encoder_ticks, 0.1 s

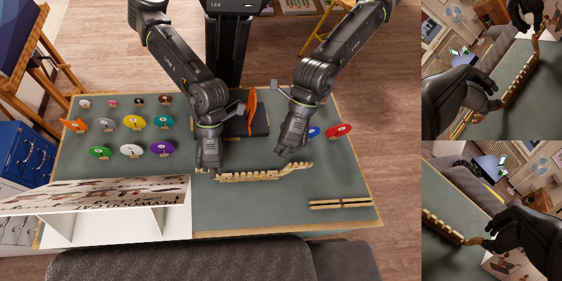R joints 98 10 -107 51 84 -55 42, 709 -54 142, -5 0 -100, 99 9 -5, 14, tips 13 26 105, 20 53 106, 5 53 105, -8 34 56, -17 33 50. L joints 112 27 -124 80 91 -43 43, 652 123 155, -4 -1 -100, -97 22 4, 15, tips 13 -26 104, 20 -53 105, 5 -53 105, -8 -34 55, -18 -33 50. Torso joints 712. Base. Camera 931 -64 710, -46 0 -89, -3 100 1
3161,2161,826,2631,2999,1421,2531,14,13,26,105,20,53,106,5,53,105,-8,34,56,-17,33,50,3324,2358,642,2954,3085,1555,2538,15,13,-26,104,20,-53,105,5,-53,105,-8,-34,55,-18,-33,50,712,0,0,2048

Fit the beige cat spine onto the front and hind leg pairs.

3156,2161,825,2631,2995,1424,2533,15,13,26,105,20,53,106,5,53,106,-8,34,56,-18,33,50,3297,2348,639,2888,3052,1516,2615,15,13,-25,104,20,-54,106,5,-52,105,-8,-34,56,-18,-33,50,713,0,0,2048
